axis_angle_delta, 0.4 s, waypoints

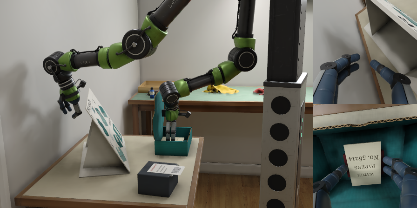R 373 -100 44, -1 1 -100, -26 97 2, 76, tips 0 -46 145, 12 46 147, -12 47 147. L 691 206 208, 39 -45 -81, -87 11 -48, 22, tips 0 20 146, 12 -19 146, -12 -19 146. Base. Camera -281 1402 583, 43 -88 -23, -90 -43 -2

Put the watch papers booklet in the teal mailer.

right position: -0.1 0.0 0.7; rotation: 0.94 0.34 -0.01 0.1; gripper: 7.6; thumb: 0.0 -0.1 0.0; index: 0.0 0.1 0.0; middle: 0.0 -0.1 0.0
left position: 0.0 0.0 0.0; gripper: 2.2; thumb: 0.0 0.1 0.0; index: 0.0 0.0 0.0; middle: 0.0 -0.1 0.0
base: 0.0 0.0 0.0
